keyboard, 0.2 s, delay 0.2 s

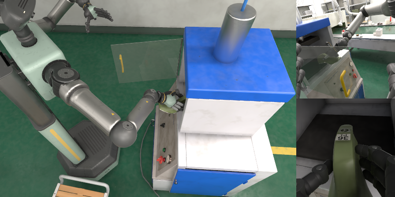R 185 1023 664, 83 52 20, 21 5 -98, 36, tips 0 -26 144, 23 23 146, 0 28 147, -23 33 147. L -300 739 1017, 51 7 -86, -84 27 -47, 126, tips 0 76 145, 23 -74 147, 0 -74 147, -23 -74 147. Camera 1971, -2 83 56, 100 2 0

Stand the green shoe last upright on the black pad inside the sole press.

R> d42 f5 w16 l1 x15
